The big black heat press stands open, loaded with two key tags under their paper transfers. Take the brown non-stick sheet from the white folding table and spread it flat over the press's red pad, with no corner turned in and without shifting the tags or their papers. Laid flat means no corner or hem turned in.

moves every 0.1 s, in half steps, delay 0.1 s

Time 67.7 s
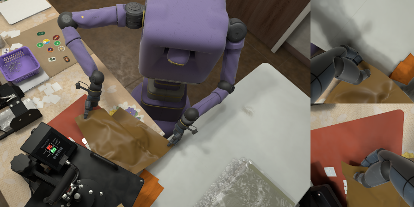C561 R452780372493526404484595527000t524534605i526548606m507548606e426715463 L555805350424517438480402497004t524464604i526445607m507445607e637778428

Lt500499500
Li500504499m500504499
Li500505499m500505499
hold
Li500505499m500505499
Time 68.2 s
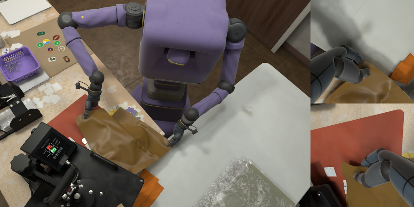C561 R452780372493526404484595527000t524534605i526548606m507548606e426715463 L555805350424517438480402497000t524463604i526450606m507450606e637778428

Li500505498m500505498
hold
hold
hold
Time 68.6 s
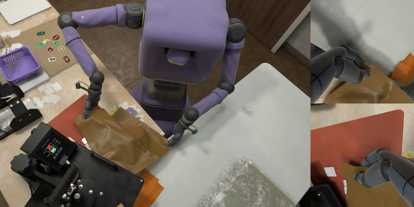C561 R452780372493526404484595527000t524534605i526548606m507548606e426715463 L555805350424517438480402497000t524465604i526452606m507452606e637778428

hold
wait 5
R501496502 L506488506501500502500
R501494502 L511476513
R500492500 L517466520503500503500
